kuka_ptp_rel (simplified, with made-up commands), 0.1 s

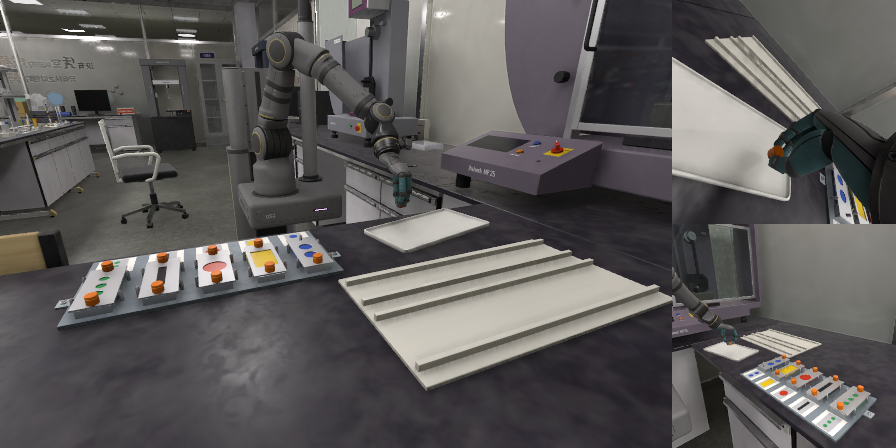R joints -16 15 23 116 115 -37 -86, 464 214 875, 7 0 -100, 99 -13 7, 10, tips 12 28 104, 18 52 106, 3 50 104. Torso joints 459. Base. Camera 1146 -219 1112, -87 34 -35, 37 93 -1

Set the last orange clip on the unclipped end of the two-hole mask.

PTP_REL {A1 1.95, A2 -1.60, A3 -1.20, A4 1.68, A5 0.51, A6 1.07, A7 -0.60}
GRIP(0.0)
